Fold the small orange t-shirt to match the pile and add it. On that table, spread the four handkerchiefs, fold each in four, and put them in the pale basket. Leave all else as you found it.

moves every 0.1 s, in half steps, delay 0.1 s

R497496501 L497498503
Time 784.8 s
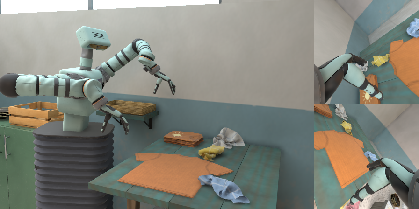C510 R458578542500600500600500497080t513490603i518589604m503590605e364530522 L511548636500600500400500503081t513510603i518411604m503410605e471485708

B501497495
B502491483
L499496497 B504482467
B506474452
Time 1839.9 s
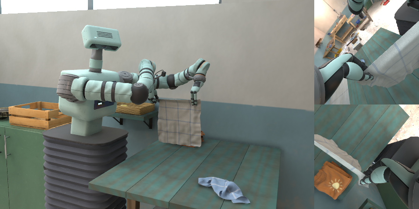C510 R502560644544558569469582451000t511533606i518541605m503542607e480540561 L550559623505599513534486593000t511467606i519458606m502458607e523537697

hold
hold
hold
hold
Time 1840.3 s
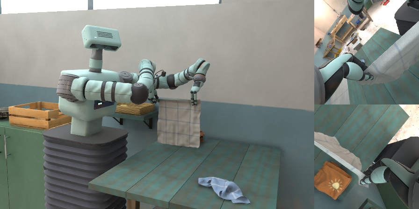C510 R502560644544558569469582451000t511533606i518541605m503542607e480540561 L550559623505599513534486593000t511467606i519458606m502458607e523537697

hold
hold
hold
hold
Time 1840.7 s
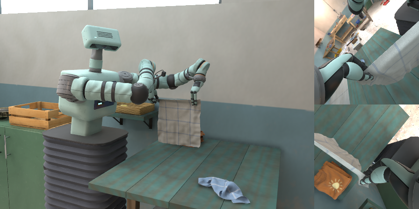C510 R502560644544558569469582451000t511533606i518541605m503542607e480540561 L550559623505599513534486593000t511467606i519458606m502458607e523537697

hold
hold
hold
hold
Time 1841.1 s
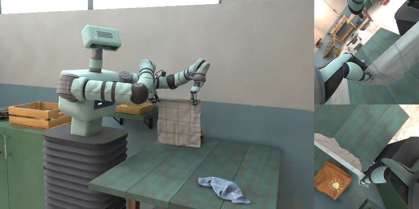C510 R502560644544558569469582451000t511533606i518541605m503542607e480540561 L550559623505599513534486593000t511467606i519458606m502458607e523537697

hold
hold
hold
hold
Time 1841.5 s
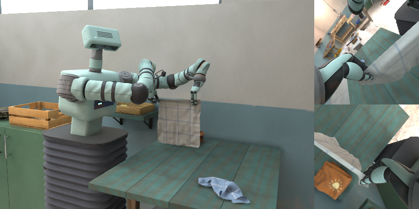C510 R502560644544558569469582451000t511533606i518541605m503542607e480540561 L550559623505599513534486593000t511467606i519458606m502458607e523537697

hold
hold
hold
hold
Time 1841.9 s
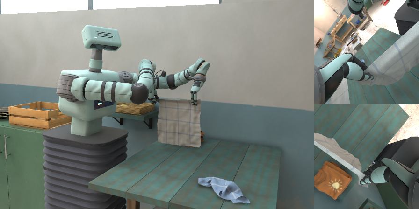C510 R502560644544558569469582451000t511533606i518541605m503542607e480540561 L550559623505599513534486593000t511467606i519458606m502458607e523537697

hold
hold
hold
hold
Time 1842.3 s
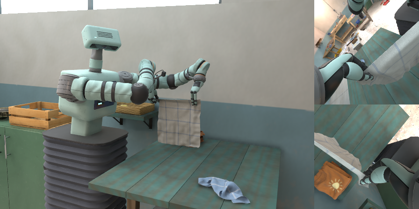C510 R502560644544558569469582451000t511533606i518541605m503542607e480540561 L550559623505599513534486593000t511467606i519458606m502458607e523537697

hold
R495502496497498501500 L497502497503502499500
R495506492 L495506492505502498500
R494512489495498502500 L491512486506500496500
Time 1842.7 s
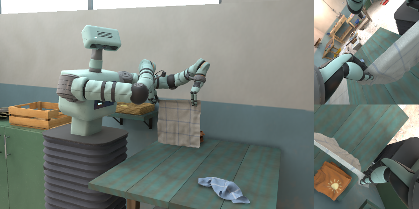C510 R502561644543559569469581450000t511533606i518541605m503542607e480540560 L550560623506599515535484592000t511467606i519458606m502458607e524537696

R491516484492498505500 L488518480508500497500
R488520480492496505500 L488522480510500497500
R488522480492496505500 L488522480508500497500
R488522480492498505500 L487524478508500497500
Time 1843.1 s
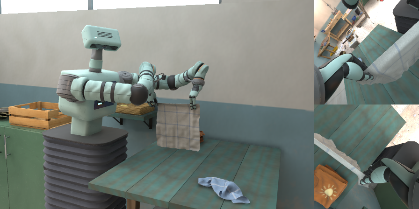C510 R500566640539565566467576444000t511533606i518541605m503542607e479541558 L548566619508598521534478591000t511467606i519458606m502457607e525539692

R487524478 L486524475508500497500
R487526473495500502500 L485526473505500498500
R486528471 L486528471505500498500
R483530472497500501500 L484532470505500498500
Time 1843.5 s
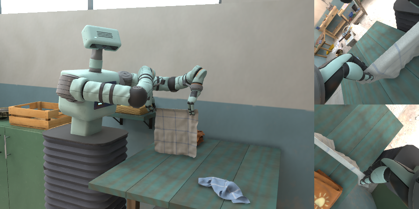C510 R497573634537568563466574441000t511533606i518541605m503542607e478544554 L546572613510596526534473590000t511467606i519458606m502457607e525541687

R484532470497500503500 L484532470505500498500
R484534468e487534473 L483532467503500497500
R483534467497500501500e486536471 L481534465503500497500
R481534467496500500500e486532471 L481534465505500498500
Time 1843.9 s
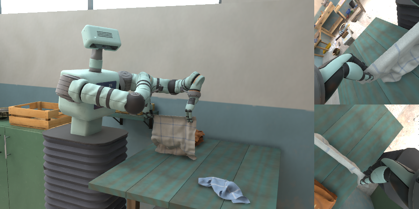C510 R494581627536569562465572440000t511533606i518541605m503542607e476551547 L542581606511595529533469589000t511467606i519458606m502457607e526545681

R483534466495500502500 L481534467505500498500
R483534466 L483532467505500498500
R483534467497500501500 L483534466505500498500
R483532467497500503500 L481532465503500497500
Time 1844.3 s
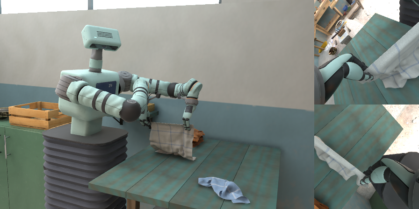C510 R491589620536571561464570438000t511533606i518541605m503542607e472557541 L539589599512593533533464588000t511467606i519458606m502457607e525549673

R484530468497500503500 L483530467503500497500
R484530470497500501500 L484532470505500498500
R484530470497500501500 L484530470
R484530470496500500500 L482530469503500499500
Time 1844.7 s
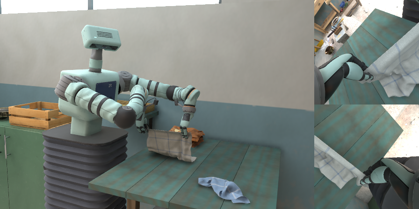C510 R488597613535573559463569437000t511533606i518541605m503542607e467563534 L536597592513592536532461586000t511467606i519458606m502457607e524553666

R484530470495500502500 L484530470503500497500
R484532470e469534475 L484530468503500497500
R484532470497500501500 L484530468503500497500
R484530470497500501500 L484530470503500497500
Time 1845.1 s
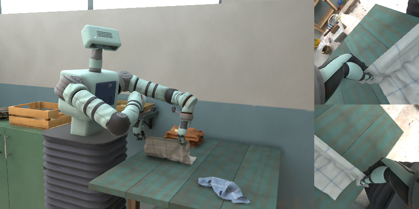C510 R485604606534574558463567436000t511533606i518541605m503542607e461569529 L533604585515591539532458585000t511467606i519458606m502457607e522556657

R484528470497500501500 L483530472503500499500
R485526473497500501500 L483528472503500499500
R487528473497500503500 L485526473503500497500
R486526475 L487524473503500497500
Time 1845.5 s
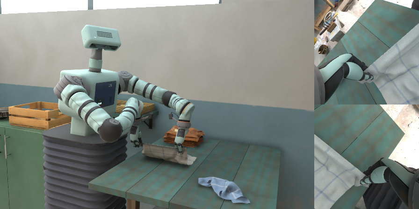C510 R482611599532576556462565434000t511533606i518541605m503542607e454573524 L530611578515589542531455584000t512467606i519458606m502457607e518559649

R488524476496500500500 L488524476
R487522478 L487522478503500499500
R488520480497500501500 L488520480
R490520481e472522489 L488520482501500498500
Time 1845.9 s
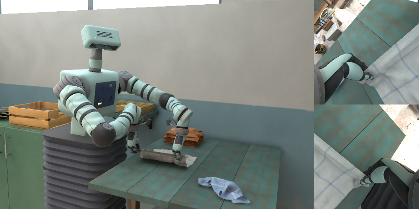C510 R479617594532577555461563433000t511533606i518541605m503542607e449577520 L527617573516588544531453583000t512467606i519458606m502457607e514561642

R492520482497500501500e471520491 L489520483501500496500
R491518484 L491516484
R491516486 L489514485503500499500
R491516486497502501500 L490516487
